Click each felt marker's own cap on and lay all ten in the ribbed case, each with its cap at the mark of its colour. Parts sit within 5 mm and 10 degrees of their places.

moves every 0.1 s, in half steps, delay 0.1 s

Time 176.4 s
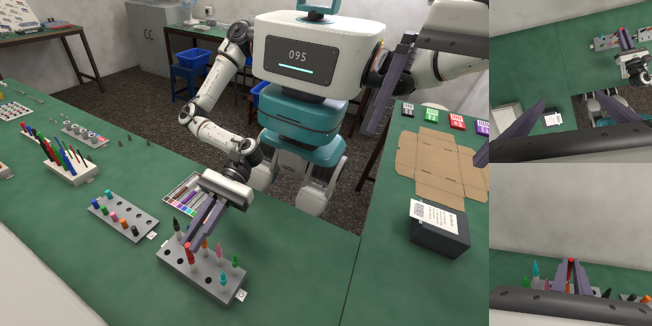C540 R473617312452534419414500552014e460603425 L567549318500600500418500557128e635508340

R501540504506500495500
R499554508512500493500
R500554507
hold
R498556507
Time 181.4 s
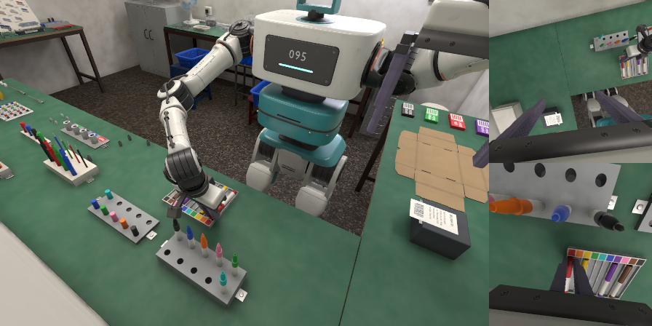C540 R481646357515596525414500552024e451579413 L567549318500600500418500557128e635508340

hold
hold
hold
R497478500490500507500
R493458500481500511508
R479452505475500516500
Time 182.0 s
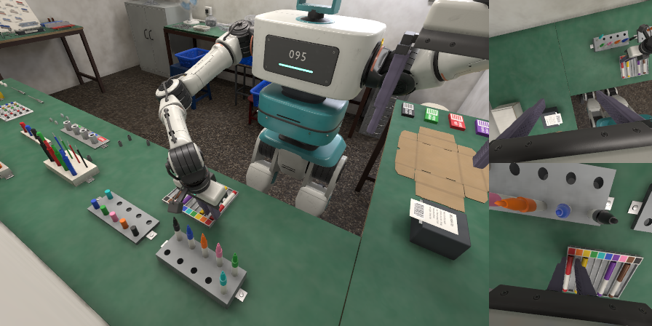C540 R481642357512597520414500552021e450578414 L567550318500600500418500557128e635508340

R460462510470500520500
R439480512467500519500
R426494517467500519500
R418500520469500518500
R418500520470500520500
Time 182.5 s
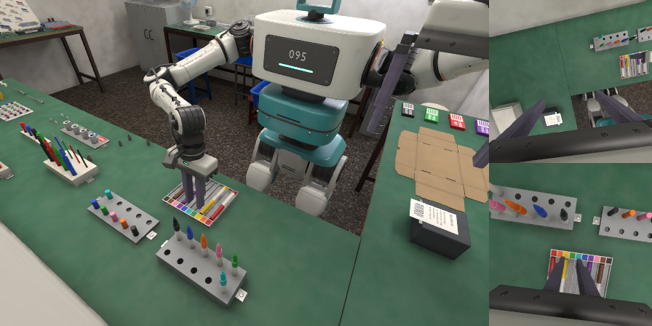C540 R466636360494599489414500552029e436576431 L567549318500600500418500557128e635508340

R419500517468500521500
R420502519467500519500
R417500519467500519500
R417500519468500521500
R417500519468500521500
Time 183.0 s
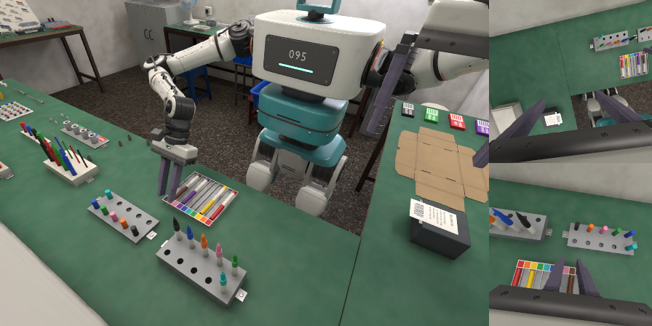C540 R443636365476588460414500552029e427574458 L567549319500600500418500557128e635508340

R417498519465500520500
R417498519465500520500
R417498519467500519500
R417498519467500519500
R417498519467502522500
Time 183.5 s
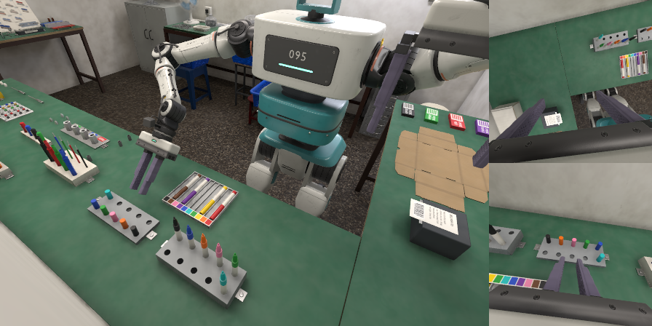C540 R420635370461565435414501552029e428571482 L567549319500600500418500557128e635508340

R420498519467502522500
R423498517468500521500
R436498514473498517500
R454498511479500513500
R475498506
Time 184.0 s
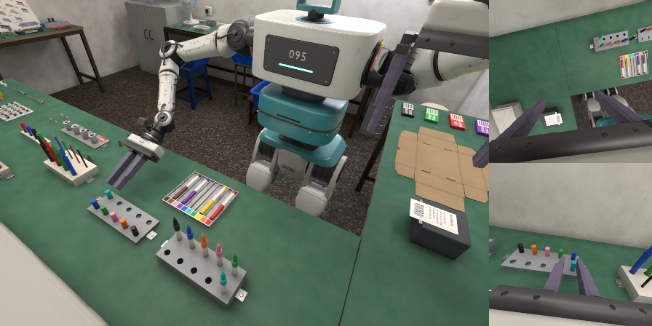C540 R400635375452538421414500552029e432572493 L567549319500600500418500557128e635508340

R493498500497500502500
hold
hold
R495512489
R490526483
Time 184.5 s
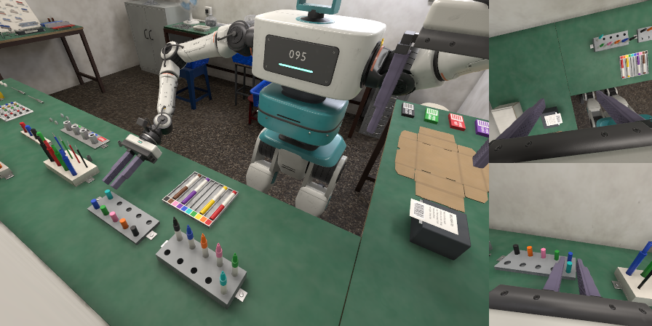C540 R398635375452534420414500552029e433573494 L567549319500600500418500557128e635508340

R491530484
R493526490
R496516495
hold
hold
